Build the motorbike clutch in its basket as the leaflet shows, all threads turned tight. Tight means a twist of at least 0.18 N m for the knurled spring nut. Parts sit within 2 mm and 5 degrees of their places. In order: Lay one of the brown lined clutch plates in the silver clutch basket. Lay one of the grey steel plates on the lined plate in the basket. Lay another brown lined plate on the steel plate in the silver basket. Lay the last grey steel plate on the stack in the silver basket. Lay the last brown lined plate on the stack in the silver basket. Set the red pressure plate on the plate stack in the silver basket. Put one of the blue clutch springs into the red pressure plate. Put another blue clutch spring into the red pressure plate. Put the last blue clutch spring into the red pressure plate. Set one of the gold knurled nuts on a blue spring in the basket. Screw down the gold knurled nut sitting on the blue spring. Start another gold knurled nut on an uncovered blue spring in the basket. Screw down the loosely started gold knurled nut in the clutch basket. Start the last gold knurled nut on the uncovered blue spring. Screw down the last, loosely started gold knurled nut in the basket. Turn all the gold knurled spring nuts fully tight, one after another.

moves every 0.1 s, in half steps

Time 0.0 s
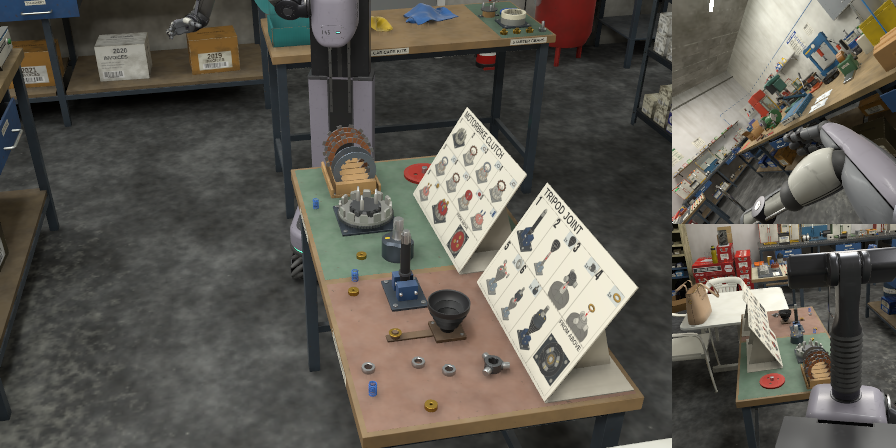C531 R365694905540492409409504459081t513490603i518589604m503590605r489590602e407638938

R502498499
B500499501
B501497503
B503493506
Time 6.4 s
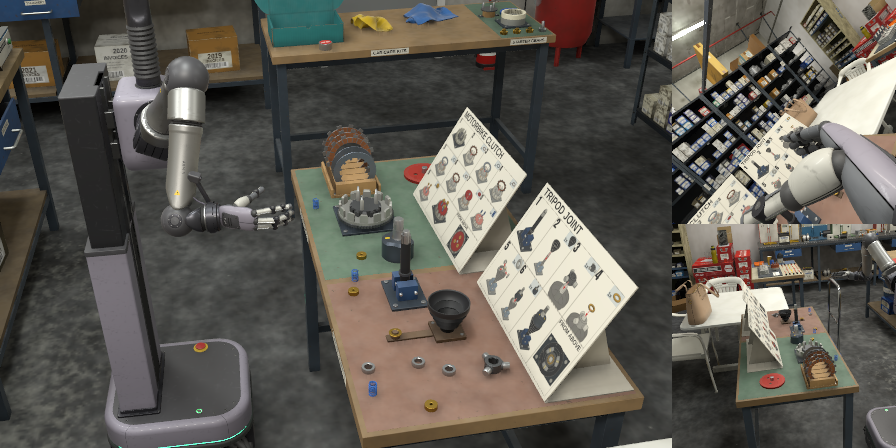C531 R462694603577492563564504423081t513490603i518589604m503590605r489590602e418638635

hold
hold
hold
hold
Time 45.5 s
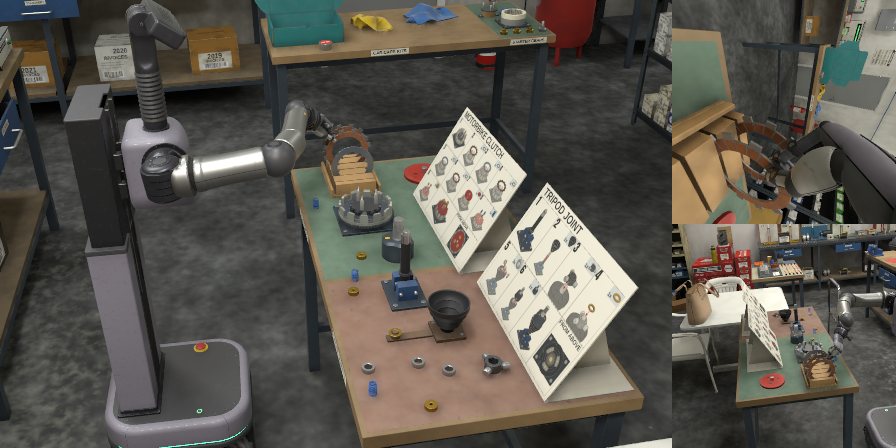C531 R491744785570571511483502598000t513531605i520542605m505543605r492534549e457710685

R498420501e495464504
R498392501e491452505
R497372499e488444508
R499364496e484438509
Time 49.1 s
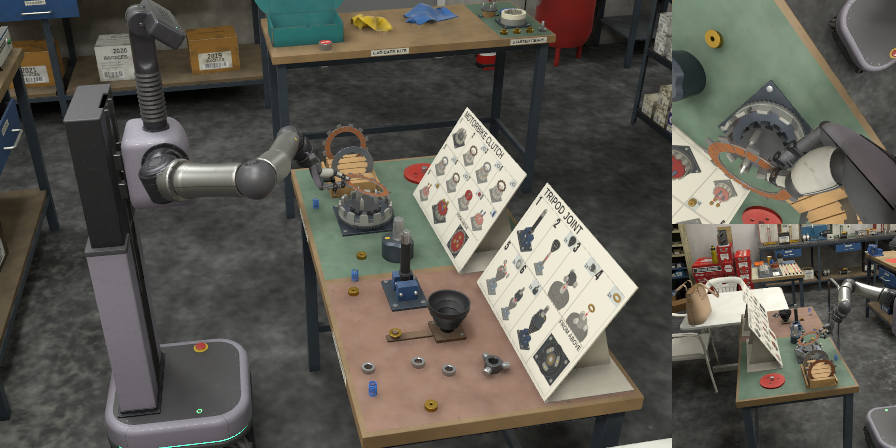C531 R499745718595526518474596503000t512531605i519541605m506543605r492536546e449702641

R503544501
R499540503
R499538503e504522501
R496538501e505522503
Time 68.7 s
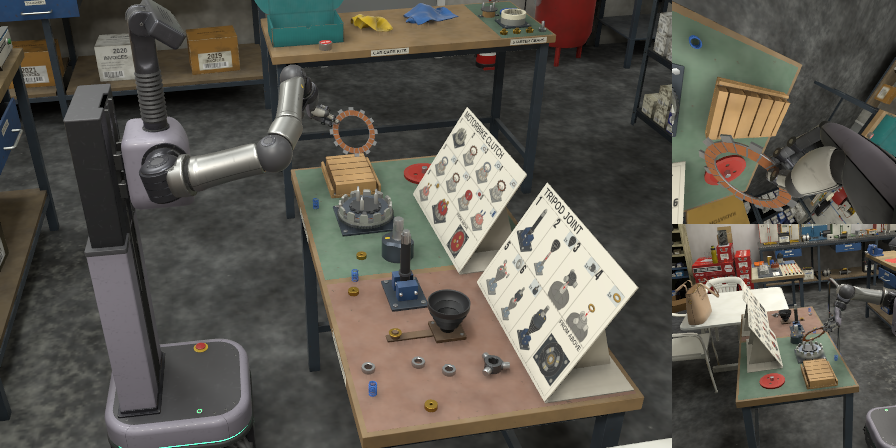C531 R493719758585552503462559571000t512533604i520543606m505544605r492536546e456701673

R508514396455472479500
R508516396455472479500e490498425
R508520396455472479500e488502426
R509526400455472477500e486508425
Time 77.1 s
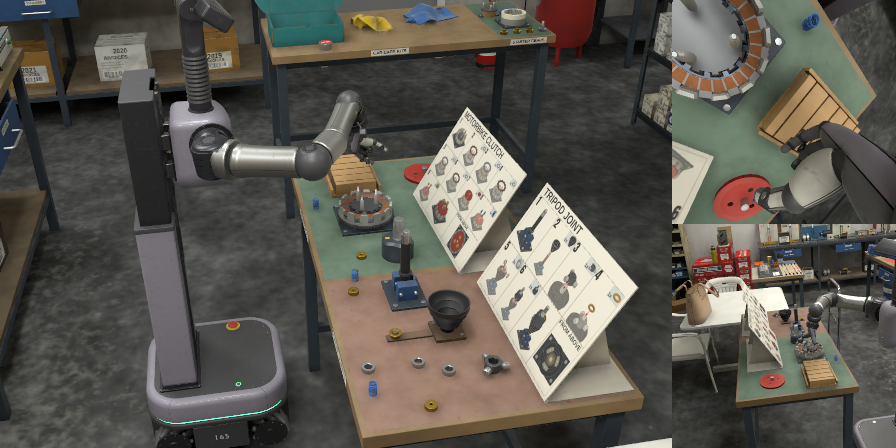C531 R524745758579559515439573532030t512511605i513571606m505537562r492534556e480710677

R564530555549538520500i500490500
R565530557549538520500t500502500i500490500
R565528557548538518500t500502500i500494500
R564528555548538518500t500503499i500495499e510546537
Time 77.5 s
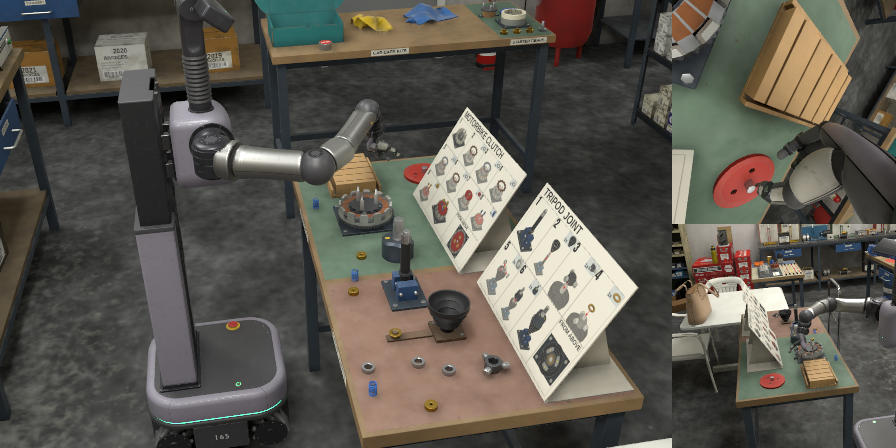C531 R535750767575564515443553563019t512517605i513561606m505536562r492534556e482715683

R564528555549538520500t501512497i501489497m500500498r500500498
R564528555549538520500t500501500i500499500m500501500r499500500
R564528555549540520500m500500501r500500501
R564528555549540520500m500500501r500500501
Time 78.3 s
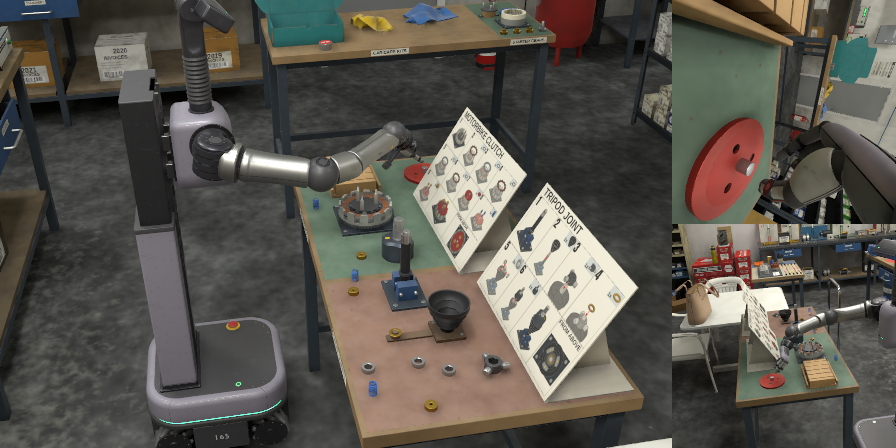C531 R555760783567571520470502595017t512519605i513560606m505537562r492534556e483729698

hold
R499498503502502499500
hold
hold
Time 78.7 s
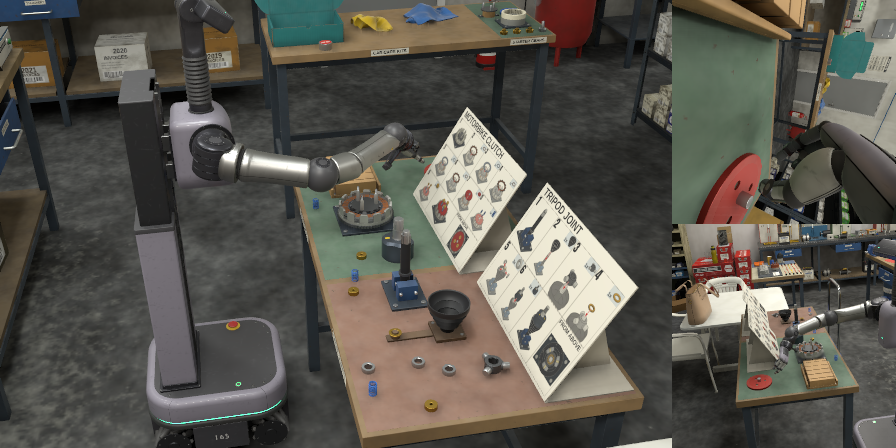C531 R555760783567571520471500596017t512519605i513560606m505537562r492534556e483730700

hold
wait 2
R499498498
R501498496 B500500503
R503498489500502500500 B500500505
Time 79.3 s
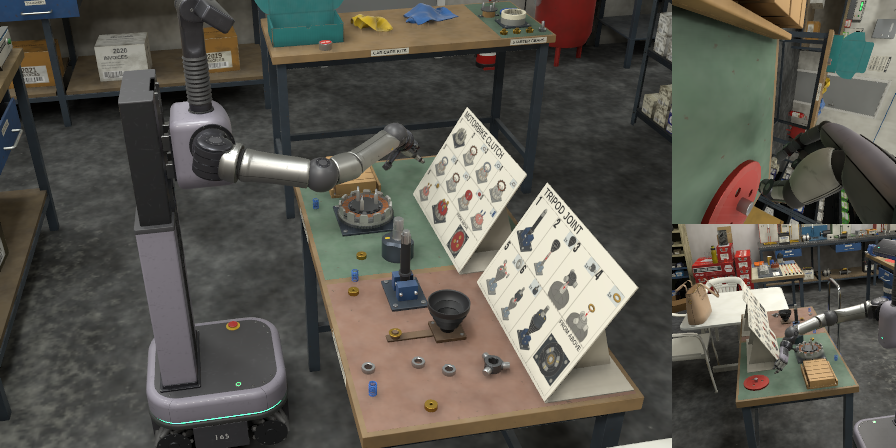C531 R555760783568571520471500596017t512519605i513560606m505537562r492534556e483730700

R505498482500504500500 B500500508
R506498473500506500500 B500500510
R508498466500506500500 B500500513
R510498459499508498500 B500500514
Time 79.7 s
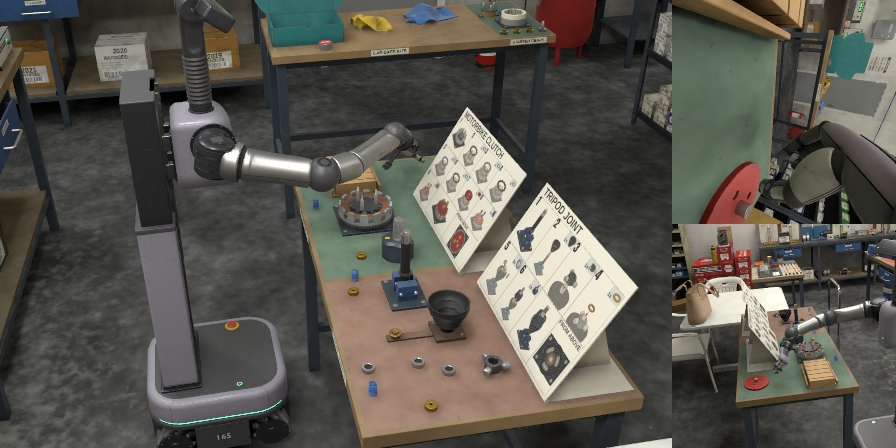C531 R555760784567571520471500596017t512519605i513560606m505537562r492534556e484729699

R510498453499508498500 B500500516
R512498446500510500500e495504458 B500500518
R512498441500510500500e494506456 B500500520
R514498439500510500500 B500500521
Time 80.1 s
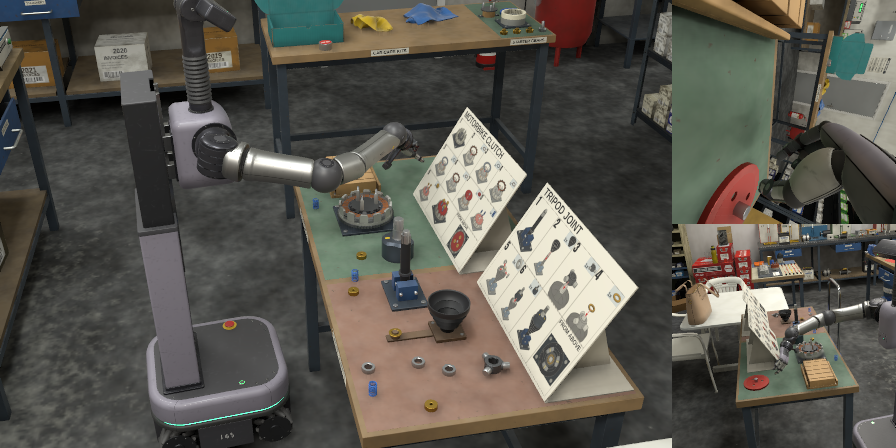C531 R555760785568571521471500596017t512519605i513560606m505537562r492534556e486730698

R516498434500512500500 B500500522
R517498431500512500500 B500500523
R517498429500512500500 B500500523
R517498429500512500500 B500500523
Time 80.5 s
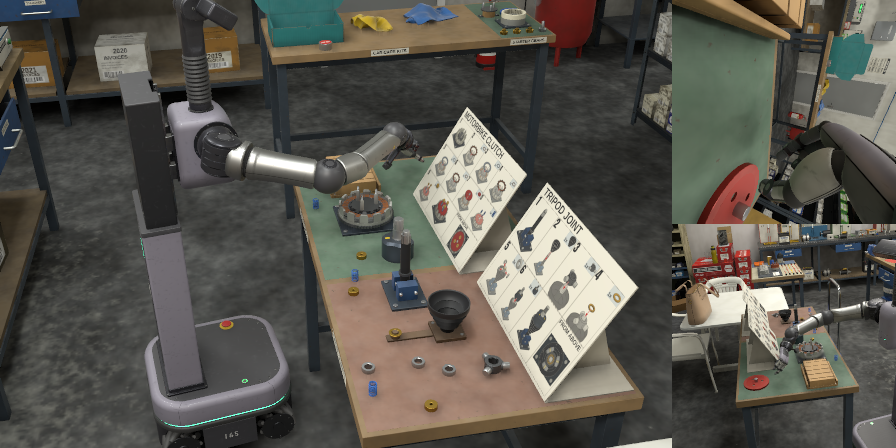C531 R555760785567571521470500596017t512519605i513560606m505537562r492534556e488729696

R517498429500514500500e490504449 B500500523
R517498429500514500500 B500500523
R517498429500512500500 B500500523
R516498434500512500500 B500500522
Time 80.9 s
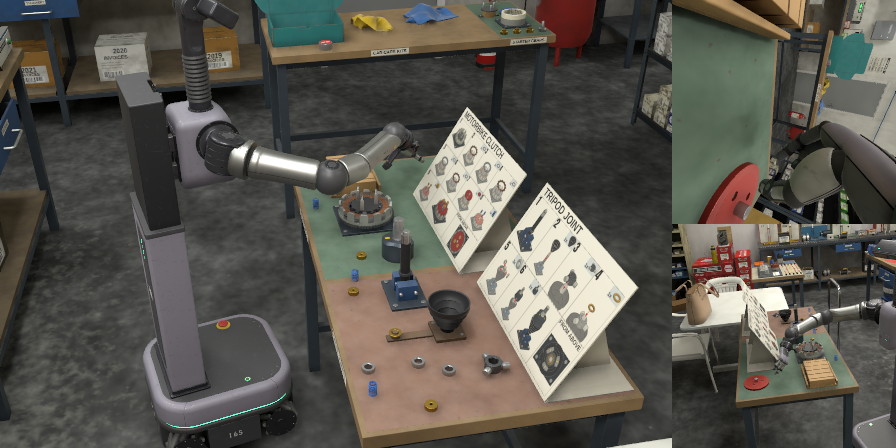C531 R555760785568571521471500596017t512519605i513560606m505537562r492534556e490730695

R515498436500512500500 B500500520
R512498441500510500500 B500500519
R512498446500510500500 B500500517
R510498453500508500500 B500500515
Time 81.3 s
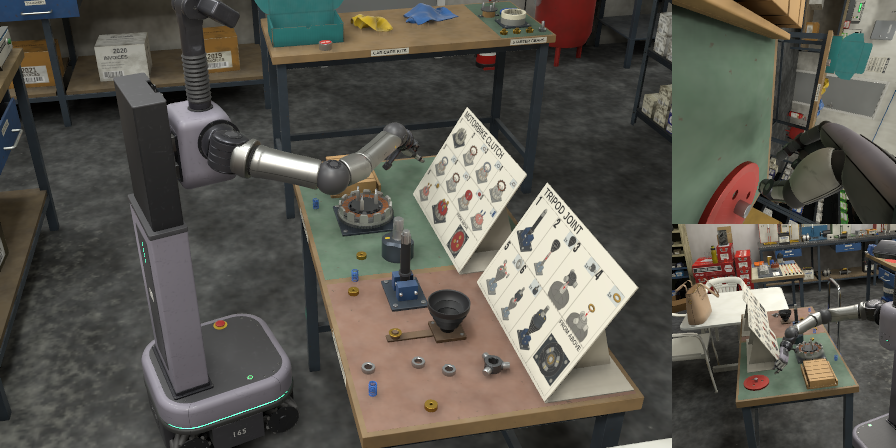C531 R555760784568571521471500596017t512519605i513560606m505537562r492534556e491729694

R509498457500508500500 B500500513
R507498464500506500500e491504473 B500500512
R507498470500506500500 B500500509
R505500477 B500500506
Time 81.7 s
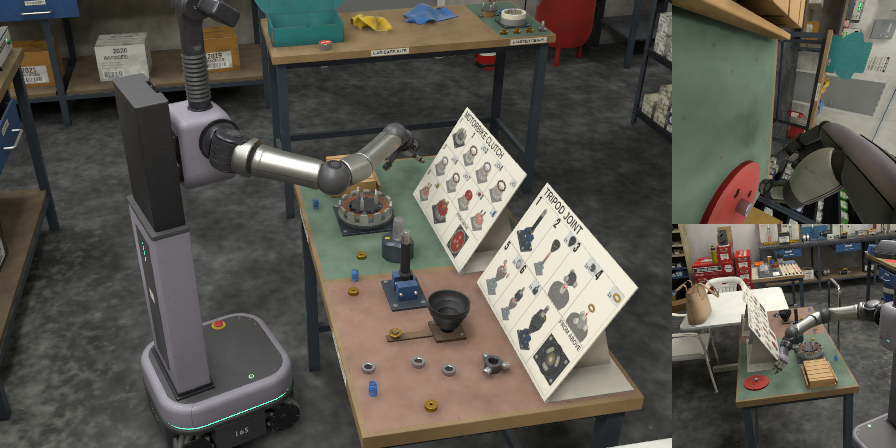C531 R555760783567571521471499596017t512519605i513560606m505537562r492534556e491729693

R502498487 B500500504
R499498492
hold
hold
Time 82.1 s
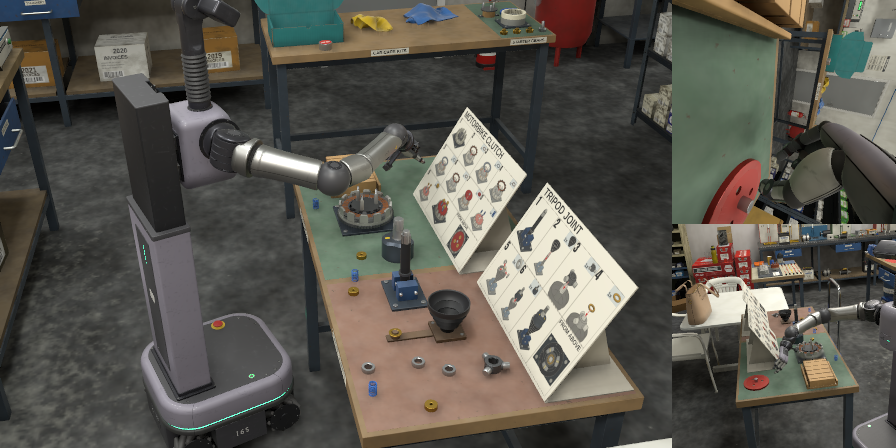C531 R556760783568571520472499596017t512519605i513560606m505537562r492534556e491729692

R498498501
hold
hold
R534498514500522500500
R572498527500544500500
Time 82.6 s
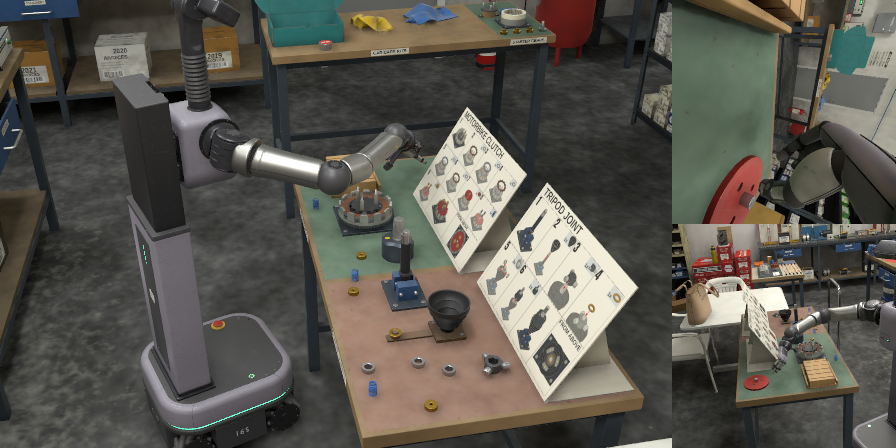C531 R558760783568571517477500597017t512519605i513560606m505537562r492534556e491728693

R601498538499560498500e519492603
R606498541499564498500
R578496531499548498500
hold
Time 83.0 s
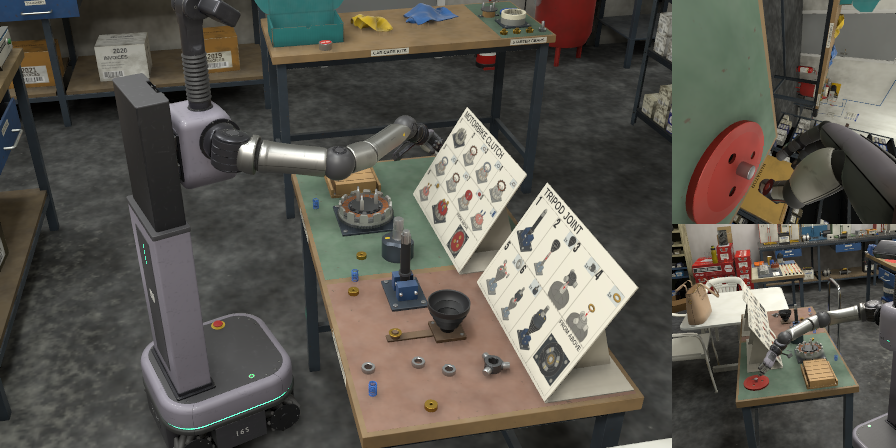C531 R573761788570571496505500600017t512519605i513560606m505537562r492534556e494727710

R515496506
hold
hold
hold
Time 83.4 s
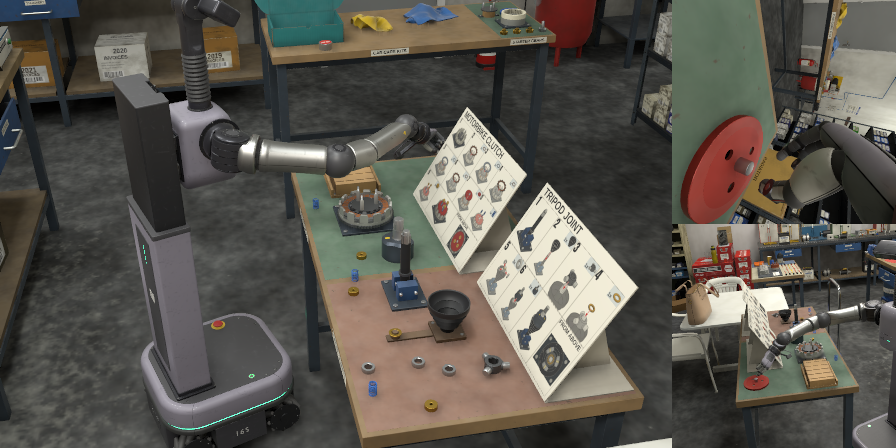C531 R575760788570571493510500599017t512519605i513560606m505537562r492534556e494726713

R506514500
R514530498500498500500
R518540498
R516540499
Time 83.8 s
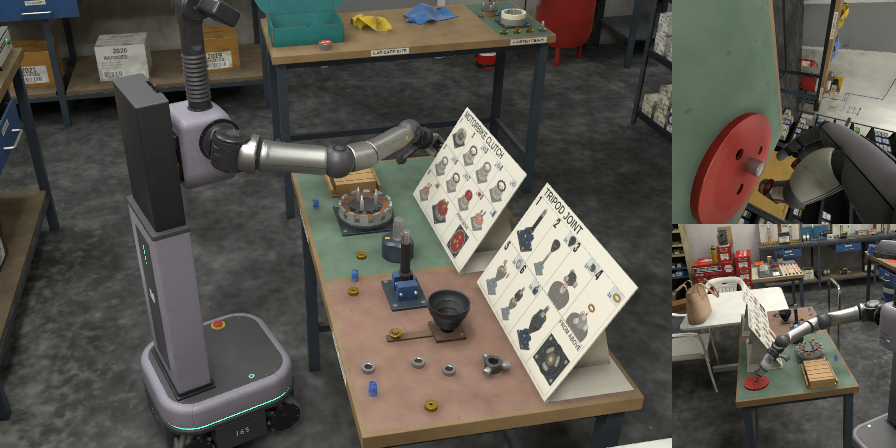C531 R577764788570571493510500600017t512519605i513560606m505537562r492534556e494728715

R515536499
R511530501
R506520500
hold
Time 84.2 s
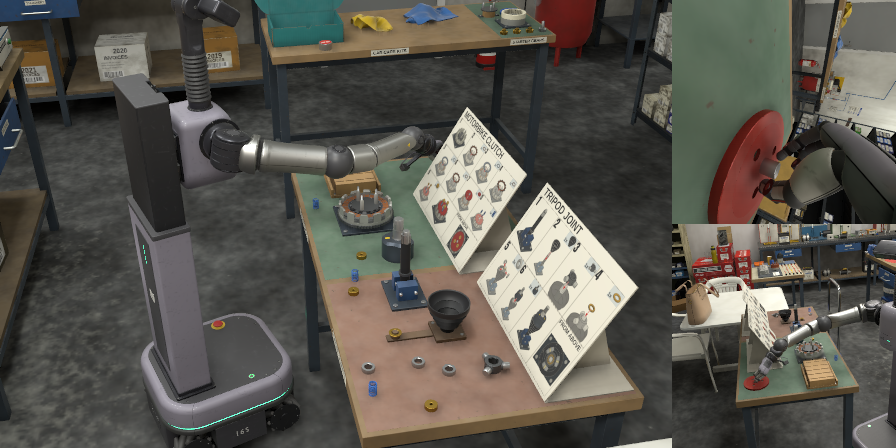C531 R579770788570571493509500600017t512519605i513560606m505537562r492534556e493730718

hold
R498498501
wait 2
Rt500506500i500494500
hold
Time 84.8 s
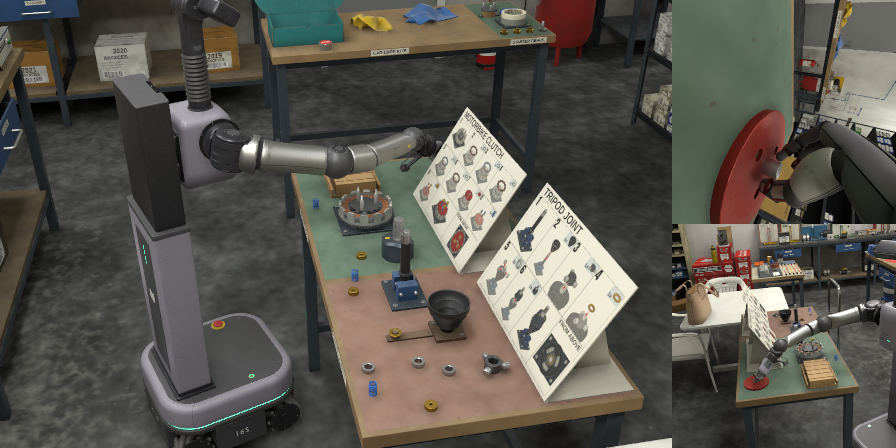C531 R580770788570571493509500600013t512521605i513557606m505537562r492534556e493730718

Rt500506500i500493500
Rt500506500i500493500
Rt500501500i500493500
Rt500502499i500496499
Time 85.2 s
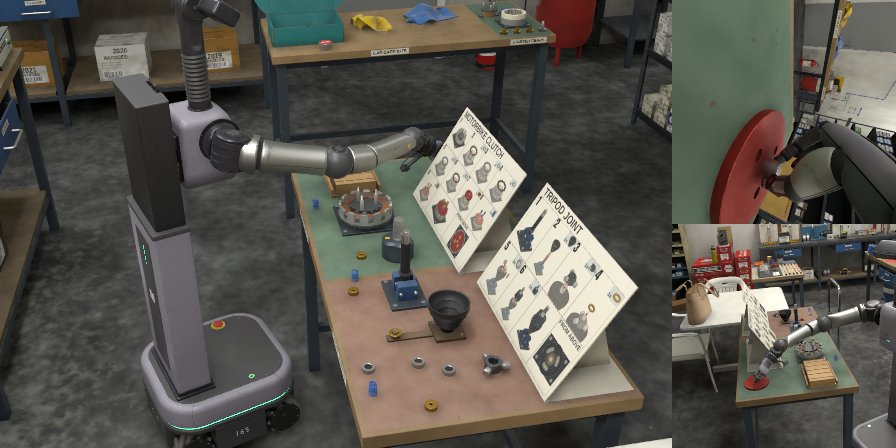C531 R580770788570571493509500600007t512524605i513551606m505537562r492534556e493730718

Rt501508497i502492497m500500499r500500499
Rt501516495i502487495m500500497r500500497
Rt502520493i503483493
Rm500500497
Rt502518494m500500497r500500498
Rr500500498
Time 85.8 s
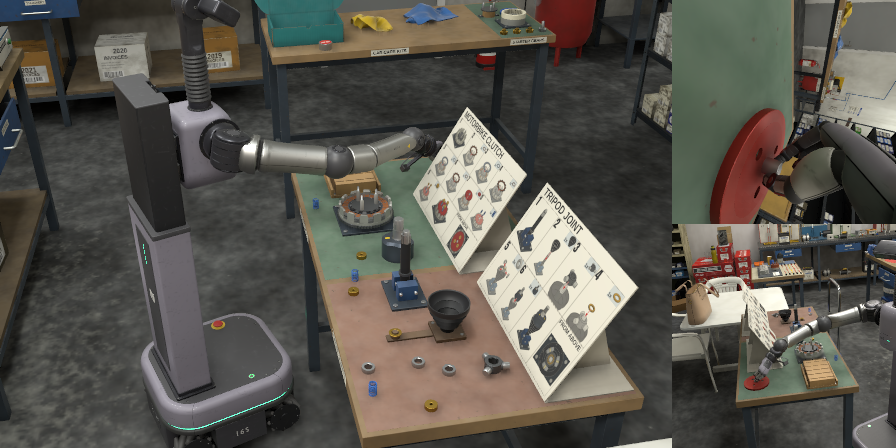C531 R580770788570571493509500600005t513526604i513550605m505537558r492534552e493730718

Rm500500497r500500498
hold
Rm500500498r500500498
Rm500500498
hold
Rm500500498r500501498
hold
R496496501
hold
